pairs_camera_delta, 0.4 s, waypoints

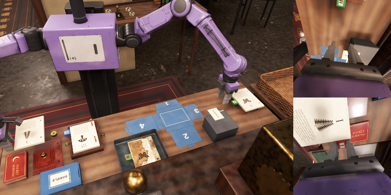R -564 194 898, 0 72 69, 34 65 -68, 27. L 377 4 1080, -1 72 69, 33 66 -68, 40. Base. Camera 869, 0 -72 -69

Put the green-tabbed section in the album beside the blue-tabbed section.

R: position x=+0 y=-1 z=+0 rotation rx=+0.1 ry=+0.1 rz=+0.0 grip=-27 | L: position x=+120 y=-37 z=+58 rotation rx=+0.0 ry=+0.0 rz=-0.7 | base forward=+0 left=+0 turn_left=+0.0
